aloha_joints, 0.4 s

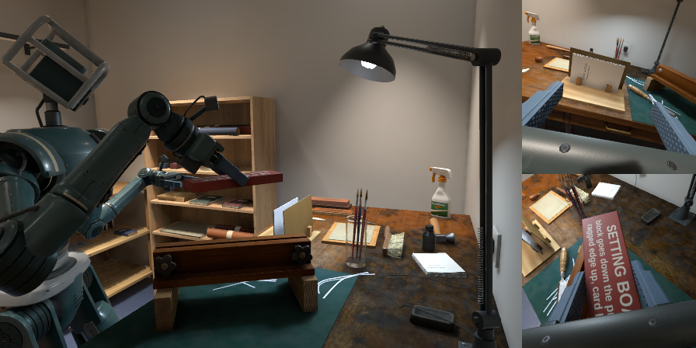R joints 57 56 -23 116 -107 84 16, 513 -251 342, 68 37 -64, 47 -88 -1, 55. L joints -24 17 69 121 112 -78 125, 294 446 218, 90 -43 -7, -43 -90 1, 110. Torso joints 478. Base. Camera 549 -973 454, 3 99 -15, 100 -3 -3
[-0.423, 0.295, 1.211, 2.115, 1.948, -1.358, 2.187, 1.00, 1.001, 0.972, -0.394, 2.020, -1.859, 1.473, 0.274, 0.50, 0.478, 0.000, 0.000, 0.000]

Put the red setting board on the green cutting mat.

[-0.423, 0.295, 1.212, 2.115, 1.948, -1.358, 2.187, 1.00, 0.860, 1.016, -0.376, 2.060, -1.891, 1.367, 0.257, 0.41, 0.478, 0.000, 0.000, 0.000]
